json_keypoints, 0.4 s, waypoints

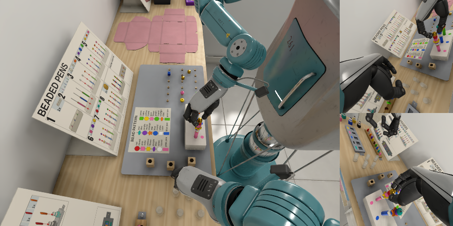R 361 97 174, 0 -1 -100, 89 46 0, 17, tips 14 30 124, 24 63 126, 6 62 125. L 393 311 212, 0 -1 -100, -86 51 0, 13, tips 17 -27 106, 17 -66 107, 6 -44 74. Base. Camera 438 398 660, 2 -55 -84, -100 -3 -1
{"right": {"points": [361.3, 97.4, 294.5, 345.1, 88.2, 174.5, 377.8, 105.2, 174.5], "thumb": [14.1, 30.4, 124.3], "index": [23.7, 63.0, 125.6], "middle": [6.2, 61.6, 125.3]}, "left": {"points": [393.3, 311.6, 332.1, 379.0, 319.1, 212.1, 407.1, 302.7, 212.1], "thumb": [17.1, -27.4, 105.8], "index": [17.4, -66.3, 107.4], "middle": [6.3, -43.6, 74.0]}, "base": [0.0, 0.0, 0.000]}

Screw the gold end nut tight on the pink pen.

{"right": {"points": [360.8, 98.1, 294.4, 355.4, 79.0, 174.5, 365.2, 115.9, 174.2], "thumb": [15.1, 30.5, 124.3], "index": [23.7, 63.6, 125.6], "middle": [6.3, 63.5, 125.3]}, "left": {"points": [393.3, 311.9, 331.9, 378.8, 319.6, 211.9, 407.3, 302.9, 211.9], "thumb": [16.8, -27.5, 105.7], "index": [17.4, -66.2, 107.3], "middle": [6.3, -43.8, 73.5]}}
